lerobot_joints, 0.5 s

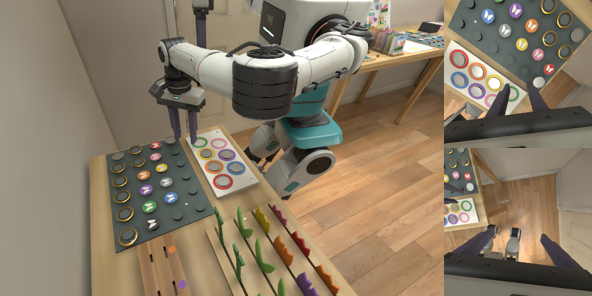R joints 116 40 -88 117 -64 97 -101, 348 -134 1030, 0 0 -100, 0 -100 0, 128. L joints 95 41 -99 109 -88 83 -50, 427 161 855, -1 0 -100, 88 -47 -1, 45. Torso joints 309. Base. Camera 398 703 1285, -12 -74 -67, -99 14 2
{"right_j1.pos": 116.1, "right_j2.pos": 39.6, "right_j3.pos": -88.2, "right_j4.pos": 117.1, "right_j5.pos": -63.6, "right_j6.pos": 96.8, "right_j7.pos": -100.5, "right_grip.pos": 100, "left_j1.pos": 94.8, "left_j2.pos": 40.8, "left_j3.pos": -99.5, "left_j4.pos": 108.8, "left_j5.pos": -88.1, "left_j6.pos": 83.1, "left_j7.pos": -50.4, "left_grip.pos": 35, "t1.pos": 308.6, "forward.pos": 0.0, "left.pos": 0.0, "turn_left.pos": 0.0}

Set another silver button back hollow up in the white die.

{"right_j1.pos": 116.4, "right_j2.pos": 39.5, "right_j3.pos": -88.0, "right_j4.pos": 116.7, "right_j5.pos": -63.1, "right_j6.pos": 97.2, "right_j7.pos": -100.7, "right_grip.pos": 100, "left_j1.pos": 94.7, "left_j2.pos": 30.3, "left_j3.pos": -100.7, "left_j4.pos": 94.2, "left_j5.pos": -86.6, "left_j6.pos": 81.6, "left_j7.pos": -54.7, "left_grip.pos": 35, "t1.pos": 304.7, "forward.pos": -0.2, "left.pos": 0.0, "turn_left.pos": 0.0}
